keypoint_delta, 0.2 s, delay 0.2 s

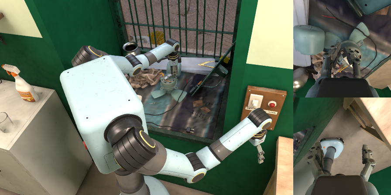R 325 1094 636, 0 100 0, 43 0 -90, 104. L 33 1209 1298, 1 100 1, 0 1 -100, 10. Camera 1342, -9 73 67, 99 12 0

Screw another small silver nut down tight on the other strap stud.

R500500500 L501501498493499495501499507
